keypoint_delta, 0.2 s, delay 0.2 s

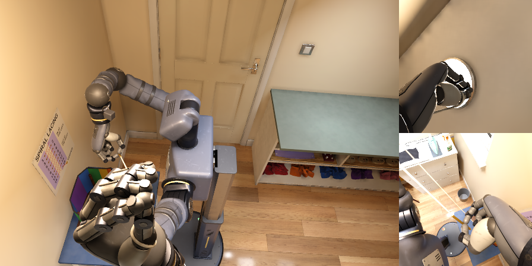R -211 852 549, 58 81 -6, -63 40 -67, 0, tips 18 37 106, 20 52 108, 7 44 65, -10 42 58, -22 41 52. L -33 232 103, 39 -92 5, 90 37 -23, 0, tips 13 -45 124, 22 -50 125, 4 -49 126, -13 -47 121, -28 -49 110. Base. Camera 1600, 6 79 61, 100 -7 0

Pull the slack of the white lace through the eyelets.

R481554511486511512488508508t499503499i500497498m500500501r500500500l500500501 L466557518521517539514512541t503490496i499508497m500503498r500500500l500500500 B500500500
